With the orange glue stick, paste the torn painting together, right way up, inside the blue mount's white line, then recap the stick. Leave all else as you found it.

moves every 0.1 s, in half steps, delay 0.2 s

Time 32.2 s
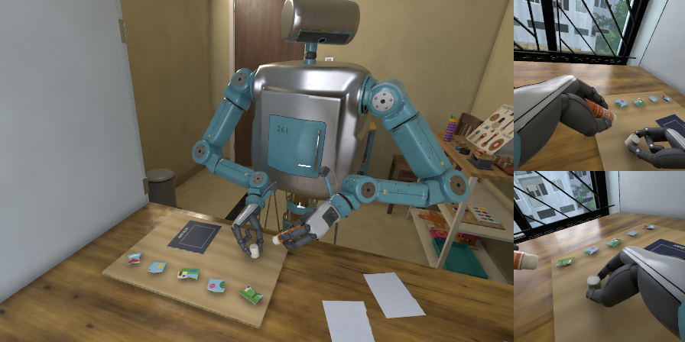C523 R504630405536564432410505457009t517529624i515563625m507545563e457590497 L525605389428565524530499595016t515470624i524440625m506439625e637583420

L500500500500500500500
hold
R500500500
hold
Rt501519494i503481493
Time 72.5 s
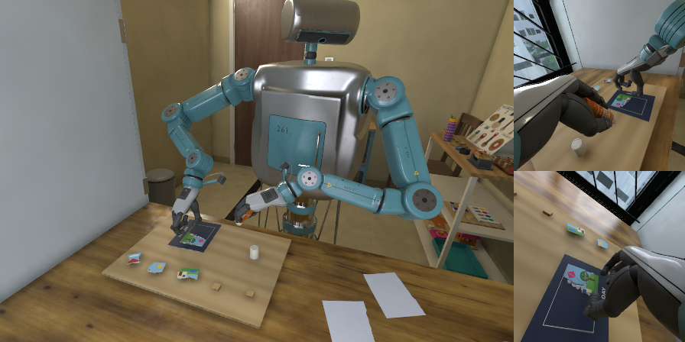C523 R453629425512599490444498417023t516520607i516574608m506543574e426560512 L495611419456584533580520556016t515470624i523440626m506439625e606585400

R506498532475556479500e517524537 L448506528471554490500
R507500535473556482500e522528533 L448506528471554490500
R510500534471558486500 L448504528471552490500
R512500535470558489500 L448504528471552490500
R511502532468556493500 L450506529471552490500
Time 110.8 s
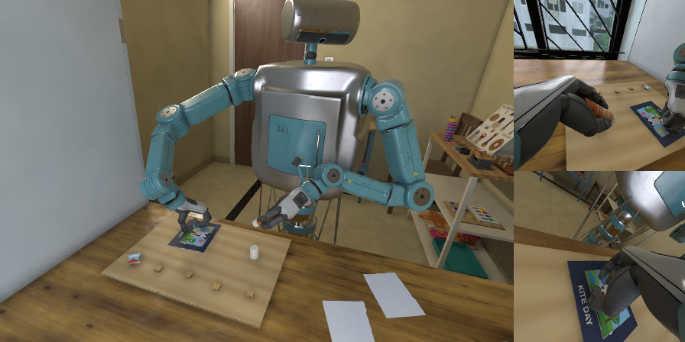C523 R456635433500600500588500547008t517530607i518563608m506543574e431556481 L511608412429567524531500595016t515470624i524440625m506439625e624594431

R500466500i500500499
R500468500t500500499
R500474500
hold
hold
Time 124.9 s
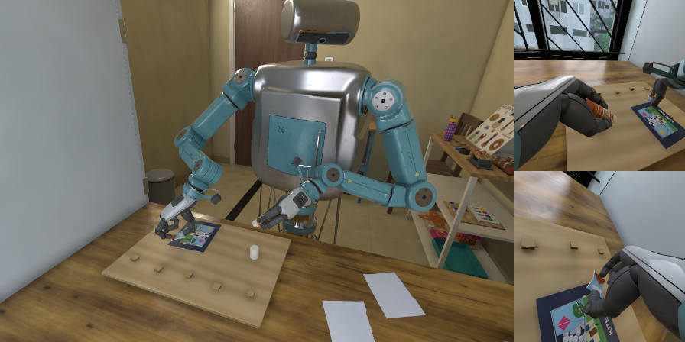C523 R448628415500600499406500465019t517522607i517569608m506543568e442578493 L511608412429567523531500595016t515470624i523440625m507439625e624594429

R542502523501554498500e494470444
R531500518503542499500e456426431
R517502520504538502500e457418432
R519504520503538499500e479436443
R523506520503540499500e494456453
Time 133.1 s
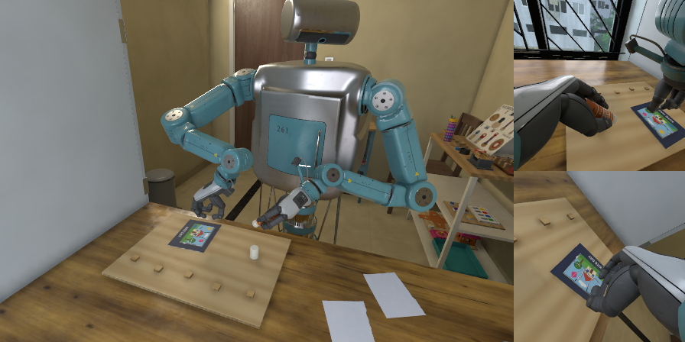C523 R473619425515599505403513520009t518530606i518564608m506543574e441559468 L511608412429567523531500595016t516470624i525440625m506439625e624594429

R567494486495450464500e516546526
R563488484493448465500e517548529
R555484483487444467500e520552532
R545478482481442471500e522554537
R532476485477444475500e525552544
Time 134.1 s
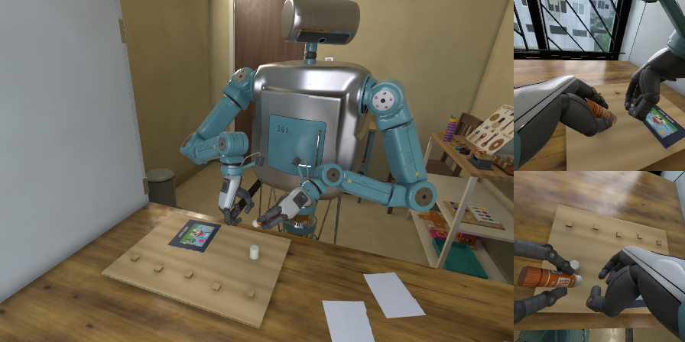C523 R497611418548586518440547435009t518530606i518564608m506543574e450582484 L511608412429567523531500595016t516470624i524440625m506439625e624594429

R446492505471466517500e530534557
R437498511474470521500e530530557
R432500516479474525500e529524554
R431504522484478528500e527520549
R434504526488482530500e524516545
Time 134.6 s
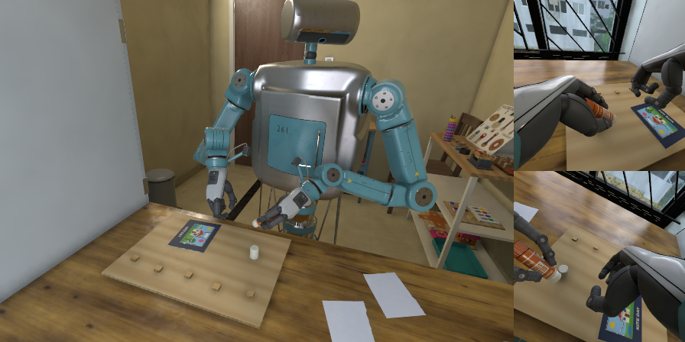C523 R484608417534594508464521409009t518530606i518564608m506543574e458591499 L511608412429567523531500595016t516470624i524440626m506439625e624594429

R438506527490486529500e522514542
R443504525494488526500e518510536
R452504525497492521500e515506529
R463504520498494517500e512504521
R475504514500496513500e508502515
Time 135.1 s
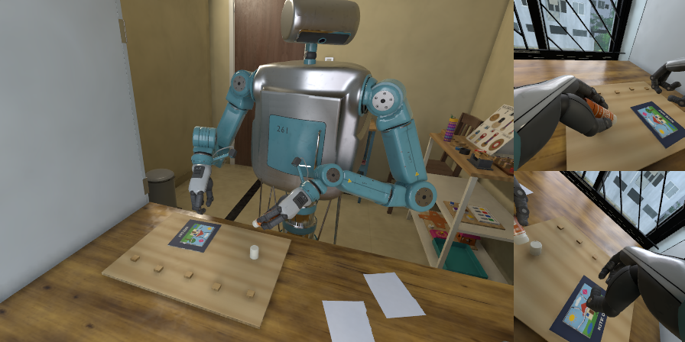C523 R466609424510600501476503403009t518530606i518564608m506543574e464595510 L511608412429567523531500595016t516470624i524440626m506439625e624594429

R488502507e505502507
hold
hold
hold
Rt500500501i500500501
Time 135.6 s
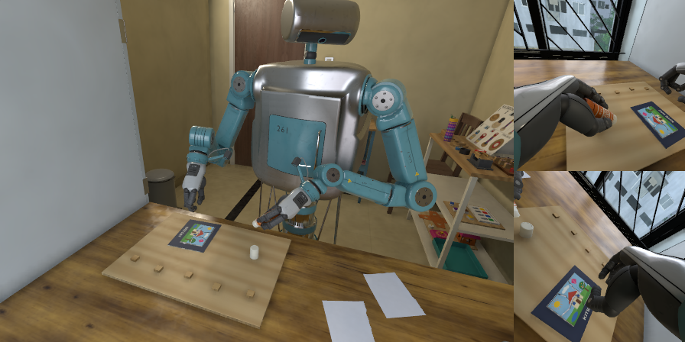C523 R459610427500600500479500402009t518530606i518564608m506543574e466596514 L511608412429567523531500595016t516470624i524440626m506439625e624594429

R500500500t500496506i499506508m500501503
Rt500487515i498519516m499508527
Rt501469517i504533515m497533546
Rt498467511i506533507m500551543 Lt501477492i498512495
Rt498474503i506520500m501550524
Rt498485499i504506500
Rt498493499m501514500
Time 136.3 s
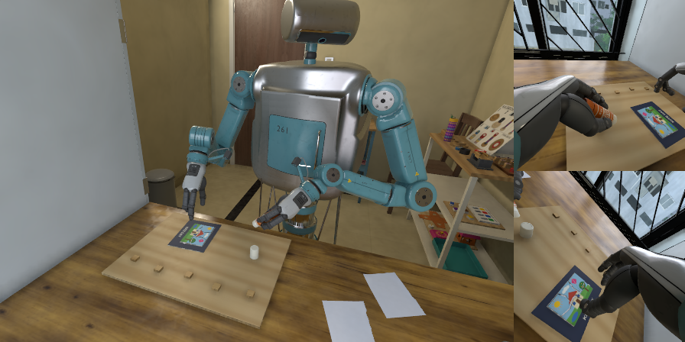C523 R459610427500600500479500402066t518503624i520597626m505571619e466596514 L511608412429567523531500595016t515470624i524440625m506439625e624594429

Rt499497499i501500500m501509499
Ri500502500
R508500497500494500500t500503501i500496500m500494500 L504500495
R529502485500478500500t500509501i500489500m500487500 L513498482
R554504471499462502500t500514501i500488500m500487500 L524496465
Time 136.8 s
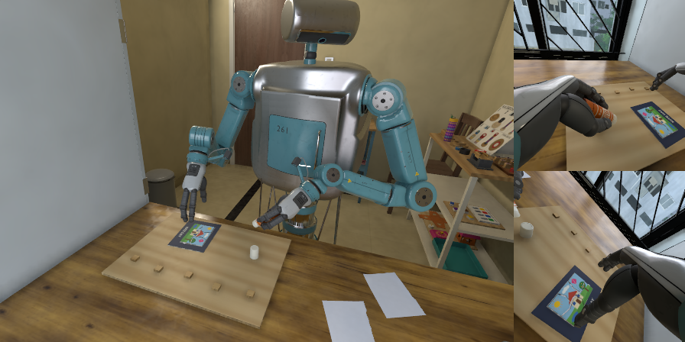C523 R459610427500600500479500402096t515489623i524604625m506605625e466596514 L511608412429567523531500595016t515470624i524440625m506439625e624594429

R578506460500448500500t500513500m500488500 L534494450
R592510454500440500500t500511499i500493499m500488500 L542492442
R597514452500434500500t500512500i500489500m500488500 L543492441
R598516450500430500500t500504500i500497500m500499500 L542492442
R595518451501428498500t500506500i500497500m500499500 L535494451e539454461
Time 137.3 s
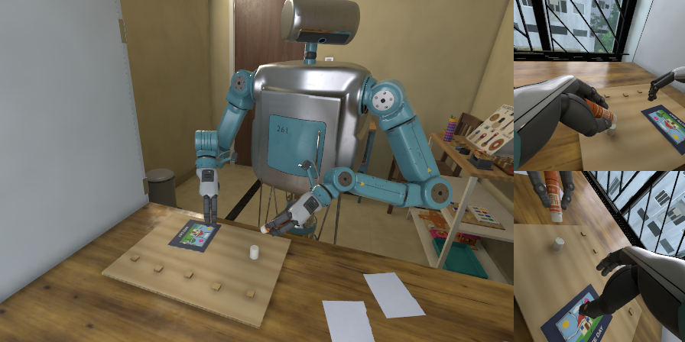C523 R475611419500600500514500401069t515505624i523591625m506587625e464595506 L518607402429567523531500595016t515470624i524440625m506439625e631588422

R589520455499432497500t500502500i500497500m500497500 L526494461e528462469
R577522462498440499500t500504500i500495500 L515498478e514480485
R562524470498450499500t500503500i500495500e496480445 Le505494498
R542524478501466498500t500503500i500499500m500499500e489480459
R522520486501480498500t499500500i500499500e489484477
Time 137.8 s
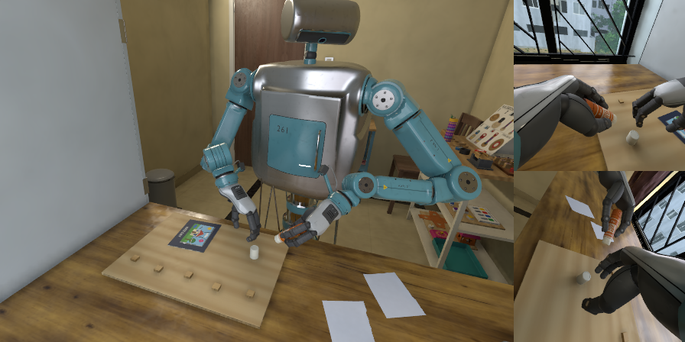C523 R498616407499600500569501427053t516512624i523582625m506580625e465592488 L526606391429567523531500595016t515470624i524440625m506439625e640578414

R512512495t500501500m500499500e494494490 L499500502
Rt500504500i500497500m500498500
R499500502500500500500t500500501i501500500m500500501
Rt500499500i500499500m500501500
R500500500t500499500m500501500
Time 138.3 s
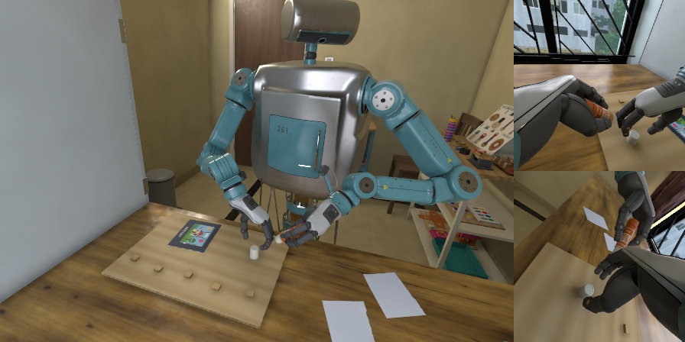C523 R505620404500600500580500441048t515515624i523579625m506578625e463589482 L526606391429567523531500595016t515470624i524440625m506439625e640578414

hold
R500504500t500504500i500496500m500496500
R500516500i500499500m500498500
R499526502t500501500m500499500
R499532502t500502500i500499500m500499500
R500532500t500510499i500495500m500495499
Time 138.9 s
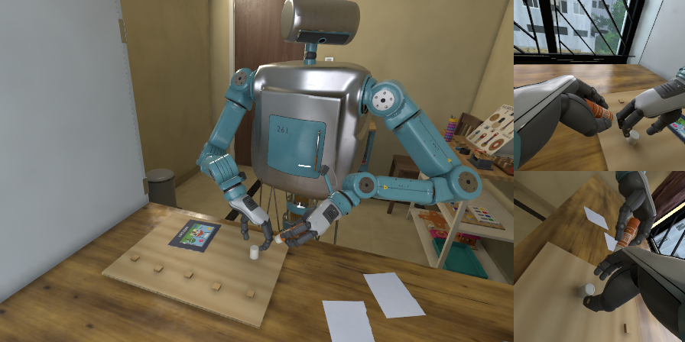C523 R505622404500600500580500441044t515518625i524576625m506576625e463589482 L526606391429567523531500595016t515470624i524440625m506439625e640578414

R500528500t500501500i500497500m500498500
R502520501
R500512500
Rt500498500
R500500500
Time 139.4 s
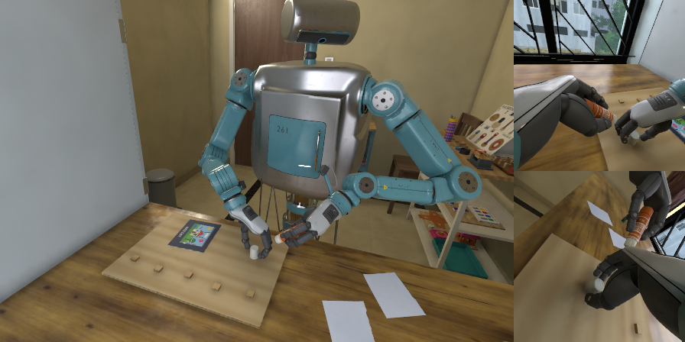C523 R505629404500600501580500441038t515521624i524574625m506574625e465590484 L526606391429567523531500595016t515470624i524440625m506439625e640578414

Rt500504500i500497500m500496500
Rt500505500i500495500m500495500
Rt500505500m500495500
Rt500505500i500496500m500495500
Rt500504500i500496500m500495500
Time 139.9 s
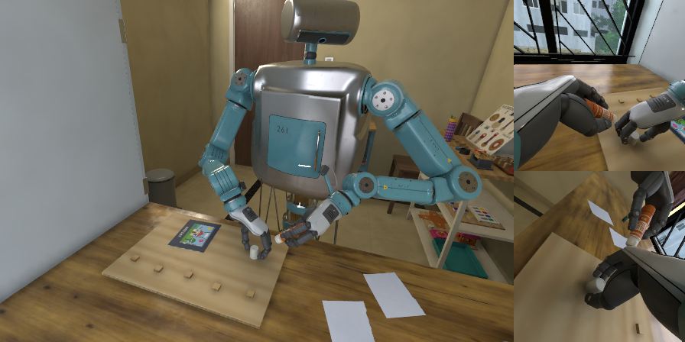C523 R505630404500600500580500441032t515523624i524570625m506570625e465590484 L526606391429567523531500595016t515470624i524440625m506439625e640578414

Rt500504500i500496500m500495500 Lt503477492i497512496
Rt500504500i500495500m500495500
Rt500504500i500495500m500500499
Rt499500500i500495500m500501500
Rt500499500i500497500
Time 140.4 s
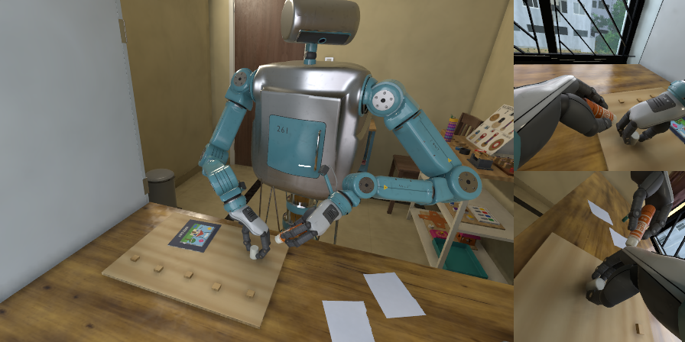C523 R505629404500600500580500441021t515528625i524564625m506565626e465590484 L526606391429567523531500595016t515470624i523440625m505439625e640578414

Rt500507498i500498499m500495499
Rt501513497i499495498m500492498
Rt501511497i499496498m500494498
Rt501512497i499495498m500494498
Rt501513496i499494498m500493497
Rt501514496i499493498m499492497
hold
Rt501515496
R498488499t501515495m500492497 L491496500513500502500
R494474499499502497500t501516495 L479488498529498505500
R485456499501508489500t501517495i499492498m500491497 L464482496543496508500
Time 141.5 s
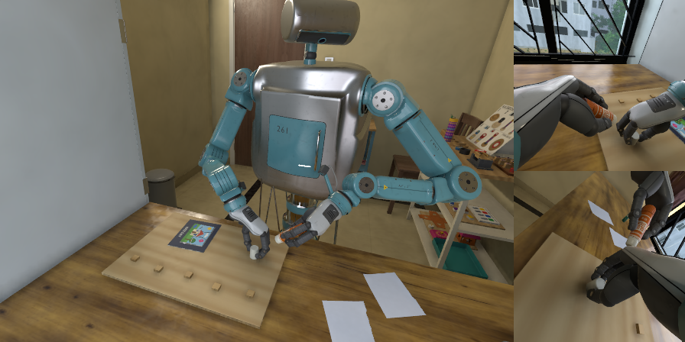C523 R505629404500600500580500441018t515530624i524562625m506564625e465590484 L526606391429567523531499595016t515470624i523440625m505439625e640578414

R472446502502514479500m500490496 L457478497554494509500
R453434499502524468500t501517494 L452476499563492509500
R439426501504530460500t501518494i498491497 L449476499566492510500
R430420501506536452500t501519494m500489496 L446474500568492511500
R425418503506538447500 L446474500568492511500
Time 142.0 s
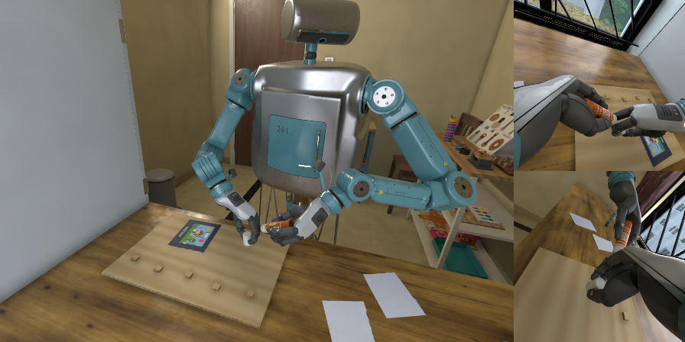C523 R498616404518598500571487430017t515531624i524562625m506564625e461589486 L515600392423545546528459587016t515470624i523440625m505439625e631580407

R420420503505540445500 L445474502566494510500
R420420503505540445500 L447476503566494510500
R423422502505540445500 L447476503569492509500
R424422505505540445500e502506523 L446476505569492509500
R427426504506540447500 L445474507566492510500
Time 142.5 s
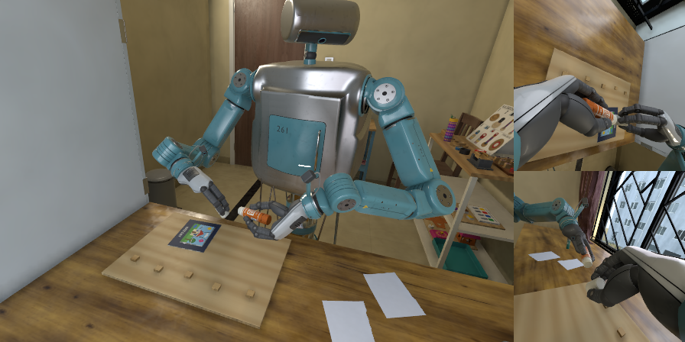C523 R479593405560579490531466411017t515531624i524562625m507564626e455589494 L501592392417505556529418550016t515470624i523440625m505439625e617584403

R434430503505538449500 L447476508562492510500
R448442501504532455500 L449478508554494509500
R465456498502526463500 L454480508543494508500
R485474495503518477500 L462482510529496505500
R501490494502510487500 L471486510517498502500t501477492i498513495
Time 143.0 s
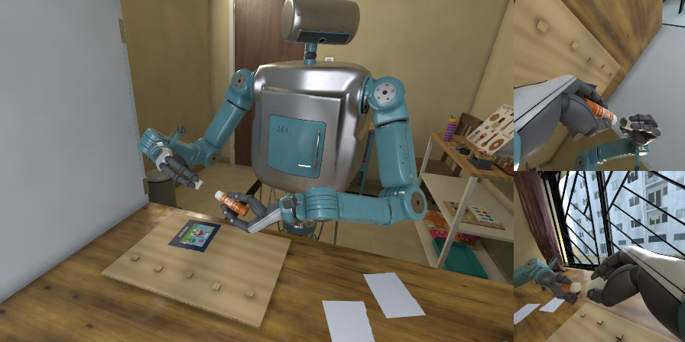C523 R464574405583547469485466407017t515531624i524562625m507564626e456590500 L487584394416469543536407502016t515470624i523440625m505439625e602589405

R507498495 L483492507
L494496504
hold
L500500500
hold
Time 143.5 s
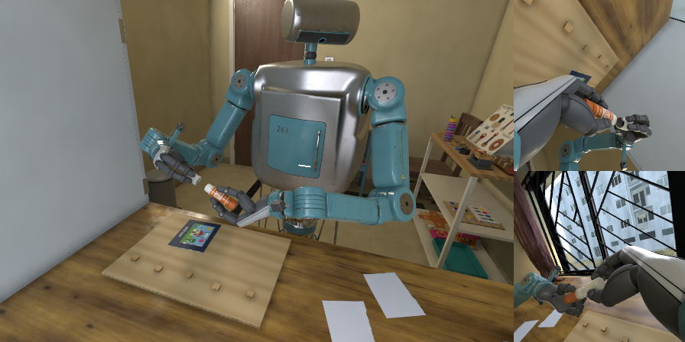C523 R463572403584541464476469408017t515531624i524562625m507564626e458591501 L481581395415463538537407492016t515470624i524440625m505439625e596590407

R502500501
R508500497503500508500 Lt502479493i498512496m501510496
R513500495507500517500
R517498493509502522500
R519498494509502522500
R521500494509502522500 Lt502480493i497511496m499509496
R516500495506500519500
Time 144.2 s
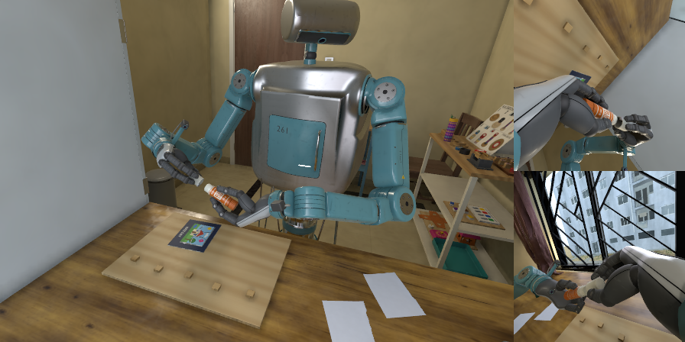C523 R466572403579550466478471407017t515531624i524562625m507564626e456590500 L481581395415463538537407492016t515470624i524440625m507439626e596590407

R508500497504500511500
hold
hold
R503500499
R505502498 Li499510496
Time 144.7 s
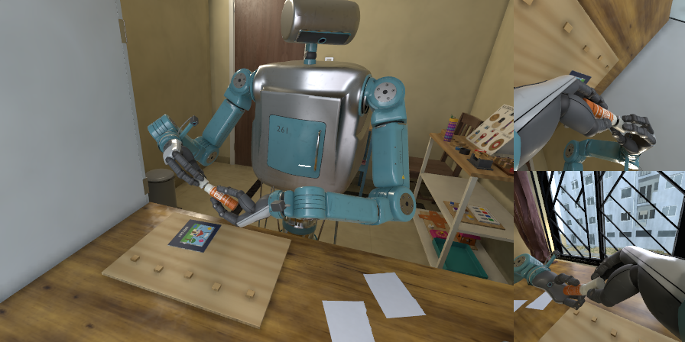C523 R469573402572562468481473406017t515531624i524562625m507564626e453588499 L481581395415463538537407492016t515470624i523440625m507439625e596590407

R508502497
R508504497502500501500
R506504496
R504504497
R503506499t502519494m499489495
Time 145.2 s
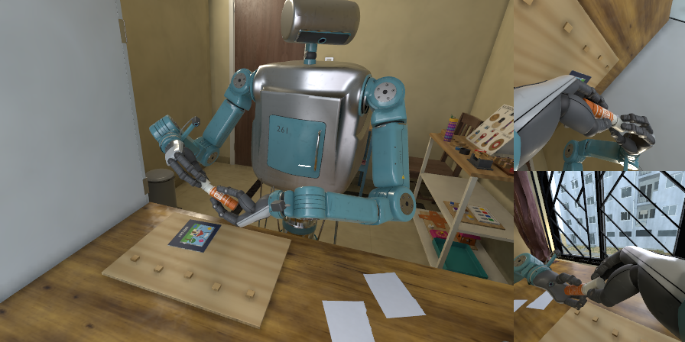C523 R470573401572562468481473405017t515531624i524562625m507564626e454589499 L481581395415463538537407492016t515470624i524440625m507438625e596590407

R500506500498500499500
R499506502495500491500
R497506501493500483500
R497506501490500479500
R500506500490500479500
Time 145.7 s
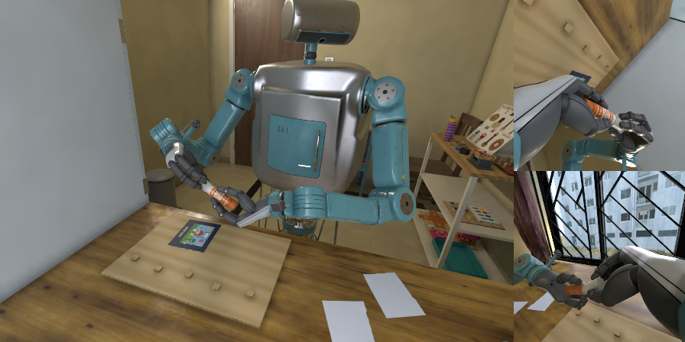C523 R470574401574558467480472406017t516531624i524562625m506564625e455590500 L481581395415463539537407492016t515470624i524440625m507438625e596590407

R503508499492500480500
R503508499494500481500
R500504500495500488500
R500500500 Lt503480493m500510495
hold
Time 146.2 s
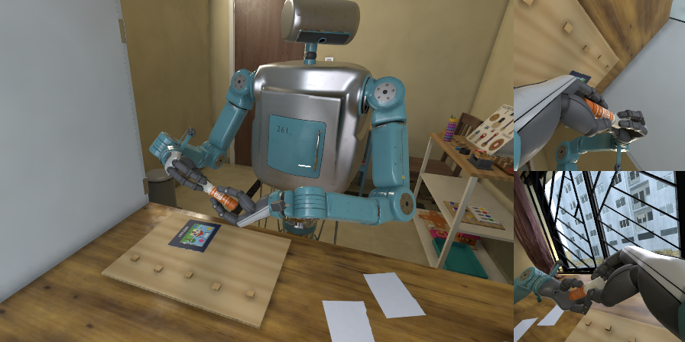C523 R471575401583542463475469408017t516531624i524562625m506564625e461593501 L481581395415463538537407492016t515470624i524440625m507438625e596590407

hold
R505502498 Lt503481494m499509496
R508504497t501514496i499494498m500492497
R508504497t500505499i500498499m500497499 Lt502483495i498509497m499508497
Rt500499500i500501500m500501500
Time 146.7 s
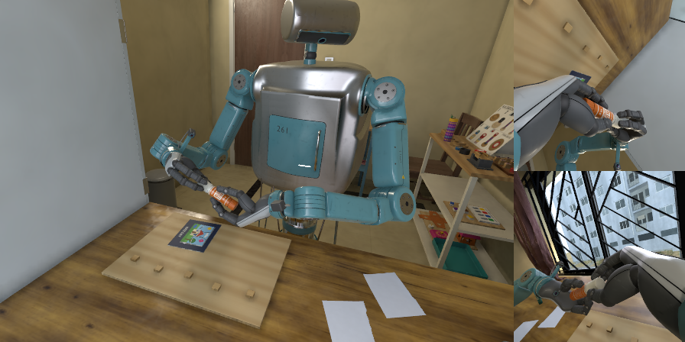C523 R471576401583541463475468409017t516530624i524562625m506564625e462593501 L481581395415463538537407492016t515470624i524440625m507439625e596590407

Rt500499500m500501500
Rt500499500i500502500m500502500
Rt500498500i500503500m500502500
R500500500t500495500i500507500m500506500
Rt500494500i500508500m500507500
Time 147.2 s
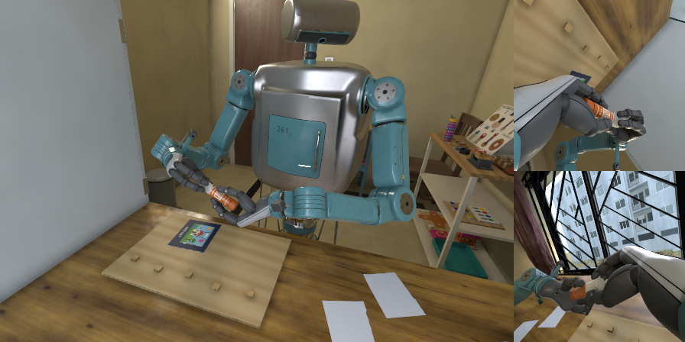C523 R472576400583541463475468409022t515528624i524564625m506566625e462594501 L481581395415463538537407492016t515470624i524440625m507439625e596590407

Rm500504500
hold
R500500500
R509504495
R518510491
R522512491502498501500
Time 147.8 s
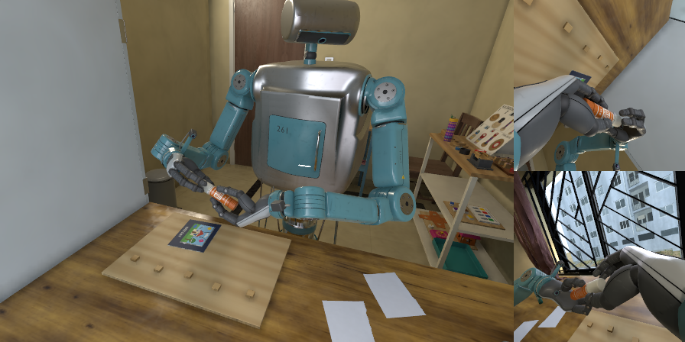C523 R472576400583541463475468409035t515522624i524572625m506572625e462594501 L481581395415463538537407492016t515470624i524440625m507439625e596590407

R521510490t500504500i500498500m500497500
R512506493t500506500i500496500m500495500
Rm500495500
Rt500505500i500496500m500495500
Rt500504500i500496500m500495500
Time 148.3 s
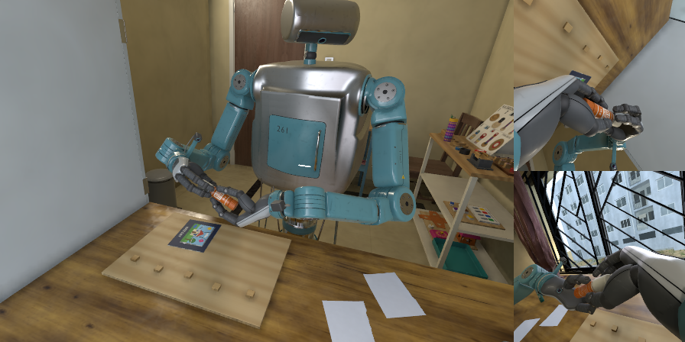C523 R476578398583542464476469408030t515525624i524570625m506570625e464594500 L481581395415463538537407492016t515470624i524440625m507439625e596590407

Rt500504500i500496500m500495500
Rt500502500i500496500m500499500
Rt500499499i500496500
Ri500496500m500500499
Ri500498500
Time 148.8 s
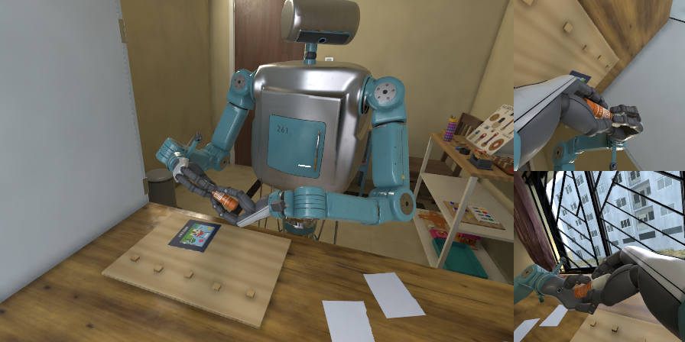C523 R477578398583542464476469408020t515530625i524564625m506565626e464594500 L481581395415463538537407492016t515470624i524440625m507439625e596590407

Rt500507499m500496499
Rt501513497i499496498m500493498
Rt501512498m500494498 Lt502488497i499506498m500506498
Rt501511497i498495498m500493497 Lt500496499i500502499m500502499
Rt501511497 Lt500501500i500499500m500499500
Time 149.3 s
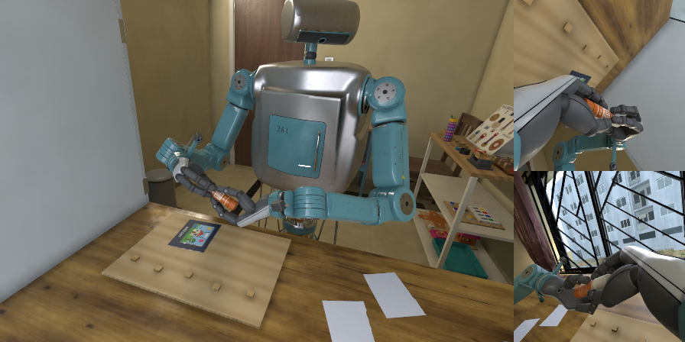C523 R477578398583542464476469408018t515531624i524562625m506564625e464594500 L481581395415463538537407492016t515470624i524440625m507439625e596590407

Lt500501500i500499500
Rt501512497 Lt500502500i500498500m500498500
Lt500502500i500498500m500498500
Lt500505500i499492500m500493500
Rt501513496i500494498 Lt500506500i500491500m500492500
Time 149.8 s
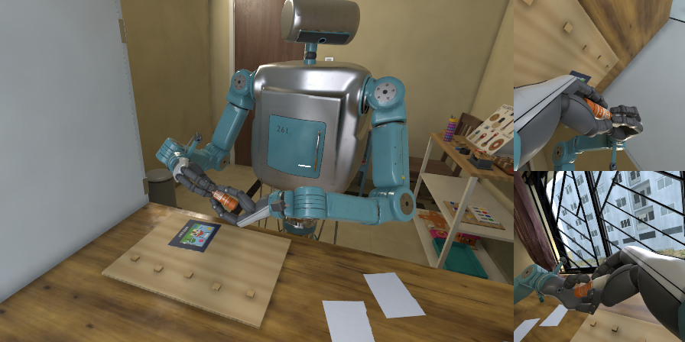C523 R477578398583542464476469408017t515531624i523562625m507564625e464594500 L481581395415463538537407492021t515473624i524438625m507437625e596590407

Rm499493497 Lt500504500i500493500
Rm499492497
Rt500514496 L503500499
L512506495502500501500
L522512491503498504500
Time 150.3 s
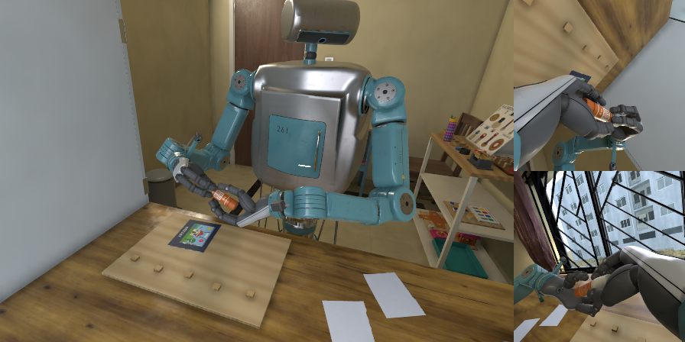C523 R477578398583542464476469408017t516531624i524562625m506564625e464594500 L481581395415463538537407492035t515478624i524428625m507428625e596590407

Rt501515496 L531518486503498504500
L537520485502500505500
Rt501515495m500491497 L536520486503500504500
Ri498494499 L528514489503498504500t500497500i500503500m500503500
L516508495t500495500i500505500m500505500
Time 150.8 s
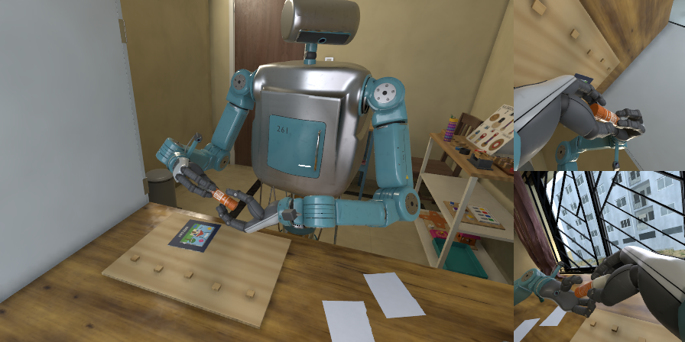C523 R477578398583542464476469408016t515532624i524562625m506564625e464594500 L487584393416460537539408491035t515478624i524428625m507428625e601591409

Lt500495500i500505500m500505500
Lt500496500i500505500m500505500
Lt500496500i500505500m500505500
Li500505500m500505500
Lt500496500i500505500m500505500
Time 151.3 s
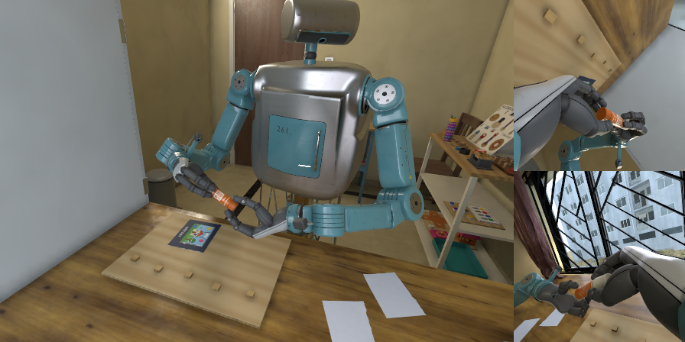C523 R477578398583542464476469408016t515532624i524562625m506564626e464594500 L491586391416458536541409490025t515473624i524434625m507433625e604592410

Lt500501500i500501500m500501500
Lt500494499i499503499m500502499
Lt501487496i499505498m499505497
R500500500498500499500 L500500500503502499500t501482494i499507497m499507496
R500500500489494504500 L500500500512506495500
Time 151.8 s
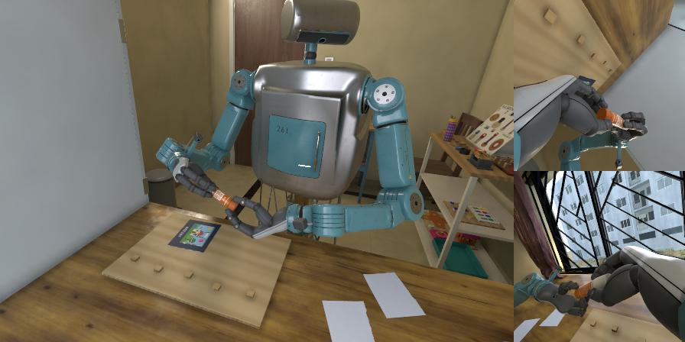C523 R477578398583542464476469408016t515532624i524562625m506564626e464594500 L491586391416459536541409490019t515472624i524438625m507438625e604592410

R500500500477488511500 L500502500523512489500t501484495i499509497m500508497
R500500500465482516500 L500500500534518485500
R500500500458480517500 L500500500542522483500t502485496i498509498m500509497
R500500500454478517500 L500500500545524480500
R500500500453478519500e492490471 L500500500546524478500
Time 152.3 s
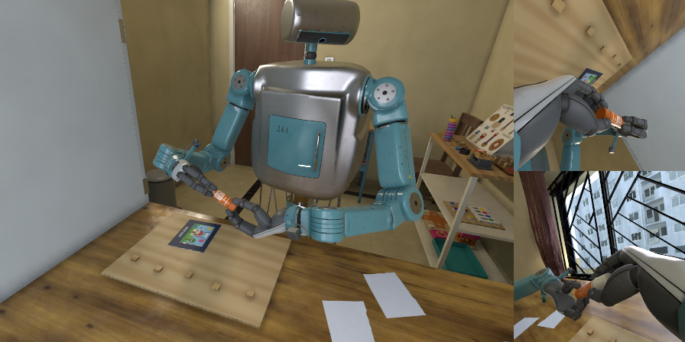C523 R477579398583542464488451414016t515532624i524562625m506564626e465594498 L491586391417458536531410469016t515469624i525438625m506438625e601590407

R498500499454478522500 L500500500548524479500
R497500501454476522500e478480467 L500500500548524479500
R500500500453476519500e475476465 L500502500546524478500
R500500500455478520500 L500502500545524480500
R500498500455478520500t499515495m500490496 L500502500545522480500
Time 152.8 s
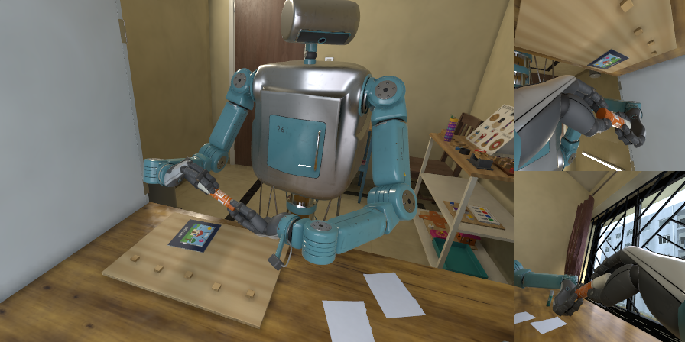C523 R477579398584541464515420442016t515532624i524562625m506564626e463592490 L491586391417458536505429429017t514470624i524439625m506438625e592586400

R500498500455478520500e476470459 L500500500545522480500t503483495
R498498499461480516500 L500500500537520483500
R497500501469484514500 L499500502529516485500e468482489
R500500500482492509500 L500502500518508491500
Lt503487497i499506498m500506498
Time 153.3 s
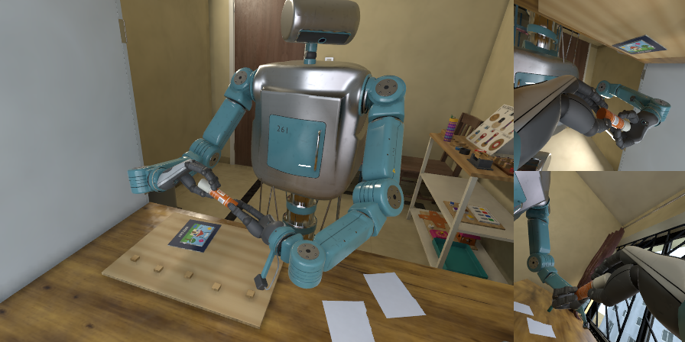C523 R476579398584541464536409480016t515532624i524562625m506564626e458585480 L491586391417458536479462410017t514470624i524439625m506438625e580581397

R500498500500500500500 Lt501496499i500502499m500502499
Lt500501500i500499500m500499500
L500500500t500501500i500499500m500499500
R500500500 Lt500501500i500498500m500498500
Lt500502500i500497500m500498500
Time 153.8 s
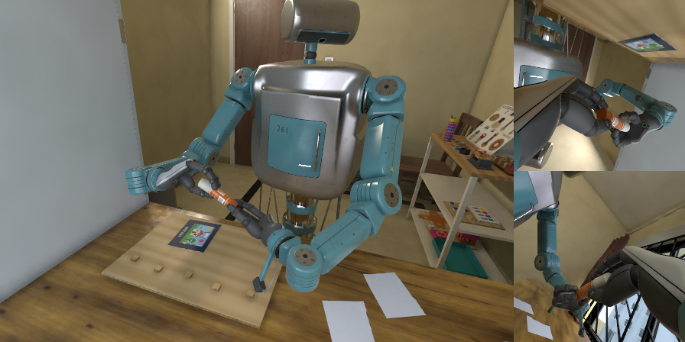C523 R477579398583542464539409486016t514532624i524562625m506564626e457583478 L491587391416459536477468408020t514472624i524438625m506437625e578579396

Lt500505500i500493500m500493500
Lt501509500i500490500m500491500
Lt501506500
Lt501503500
hold
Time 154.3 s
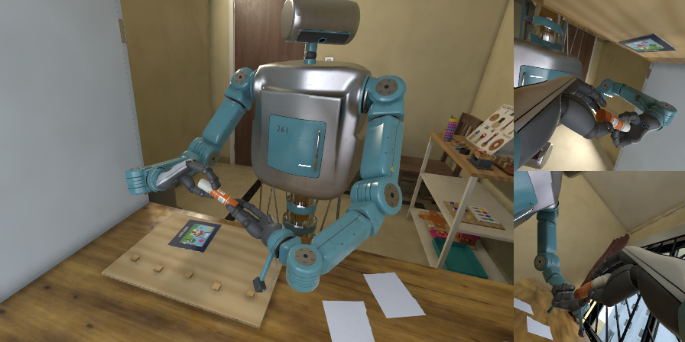C523 R477579398583541464539409486016t514532624i524562625m506564626e457583478 L491587391416459536477468408035t515479624i524429625m507429625e579579396

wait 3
R494500504502502501500 L517508493
R487500509505504504500 L534514485t500502500i500498500m500498500
R478506518511510510500 L554520477t500508500i500492500m500492500
R471514528520518514500 L562520473m500492500
R459524538530528521500 L565520472
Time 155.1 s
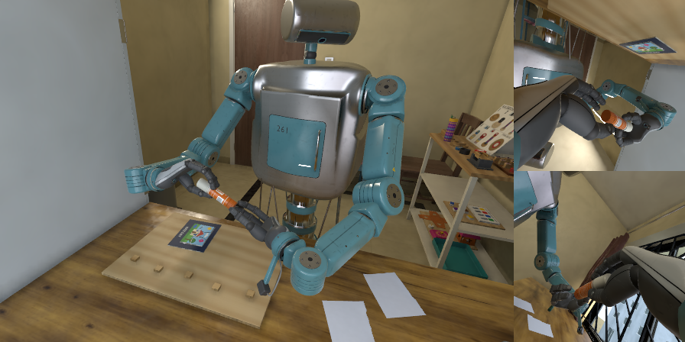C523 R475579399582543463540410484016t514532624i524562625m506564626e456583479 L495588390416459536477468408039t515480624i524426625m507426625e580580396

R453532546536536527500 L557516475
R448538552540540531500 L536510486
R447540554542542532500e461488608
R445540553544542533500
R446542551544542533500 L498500499
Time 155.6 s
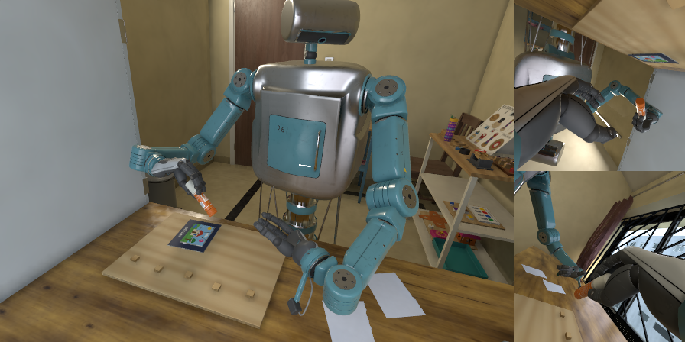C523 R464587409560569460548428450016t514532624i524562625m506564626e450586500 L509592384416459536477468408054t515488624i524419625m507418625e588580394

R447542550544544533500
R448542548544544533500t501515495m499490495
R448544546541542529500 L500500500
R452546543538538527500
R461546534533530523500
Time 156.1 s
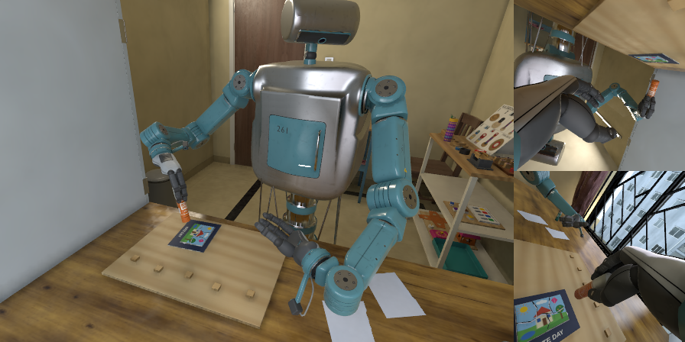C523 R448598423522595477536470411016t514532624i524562625m506564626e440578522 L509592384416459536477468408054t515488624i524419625m507418625e588580394

R471544523524522519500
R482540514514514512500
R492534507506506505500
R498520504502502501500
hold
